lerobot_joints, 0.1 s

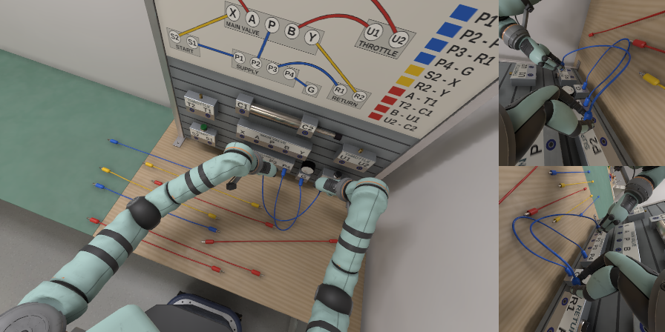R joints 61 26 8 82 88 -124 -27, 648 -238 145, 40 -17 -90, 21 97 -9, 2, tips 12 30 105, 13 51 106, 6 38 54. L joints 76 14 -29 75 68 -89 -15, 648 -40 140, 51 14 -85, -17 98 6, 3, tips 13 -28 104, 13 -50 106, 6 -38 54. Torso joints 183. Base. Camera 256 -41 809, 50 7 -86, 31 -94 11
{"right_j1.pos": 61.1, "right_j2.pos": 25.5, "right_j3.pos": 8.4, "right_j4.pos": 82.5, "right_j5.pos": 88.3, "right_j6.pos": -124.0, "right_j7.pos": -26.7, "right_grip.pos": 3, "right_thumb_x.pos": 12.3, "right_thumb_y.pos": 29.7, "right_thumb_z.pos": 104.6, "right_index_x.pos": 12.9, "right_index_y.pos": 51.3, "right_index_z.pos": 105.9, "right_middle_x.pos": 5.8, "right_middle_y.pos": 37.5, "right_middle_z.pos": 53.8, "left_j1.pos": 75.5, "left_j2.pos": 14.4, "left_j3.pos": -29.4, "left_j4.pos": 75.2, "left_j5.pos": 68.4, "left_j6.pos": -89.1, "left_j7.pos": -15.0, "left_grip.pos": 4, "left_thumb_x.pos": 13.5, "left_thumb_y.pos": -28.2, "left_thumb_z.pos": 104.2, "left_index_x.pos": 13.0, "left_index_y.pos": -49.9, "left_index_z.pos": 105.9, "left_middle_x.pos": 5.8, "left_middle_y.pos": -37.7, "left_middle_z.pos": 54.3, "t1.pos": 182.9, "forward.pos": 0.0, "left.pos": 0.0, "turn_left.pos": 0.0}

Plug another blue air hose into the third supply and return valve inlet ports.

{"right_j1.pos": 60.0, "right_j2.pos": 25.3, "right_j3.pos": 9.3, "right_j4.pos": 82.0, "right_j5.pos": 88.2, "right_j6.pos": -122.5, "right_j7.pos": -30.8, "right_grip.pos": 0, "right_thumb_x.pos": 13.2, "right_thumb_y.pos": 37.0, "right_thumb_z.pos": 102.5, "right_index_x.pos": 13.9, "right_index_y.pos": 43.9, "right_index_z.pos": 103.9, "right_middle_x.pos": 5.8, "right_middle_y.pos": 37.5, "right_middle_z.pos": 54.0, "left_j1.pos": 75.0, "left_j2.pos": 14.0, "left_j3.pos": -29.7, "left_j4.pos": 74.1, "left_j5.pos": 67.9, "left_j6.pos": -86.9, "left_j7.pos": -18.1, "left_grip.pos": 0, "left_thumb_x.pos": 13.7, "left_thumb_y.pos": -34.9, "left_thumb_z.pos": 102.1, "left_index_x.pos": 14.1, "left_index_y.pos": -42.5, "left_index_z.pos": 103.8, "left_middle_x.pos": 5.8, "left_middle_y.pos": -37.7, "left_middle_z.pos": 54.4, "t1.pos": 182.9, "forward.pos": 0.1, "left.pos": 0.0, "turn_left.pos": 0.0}
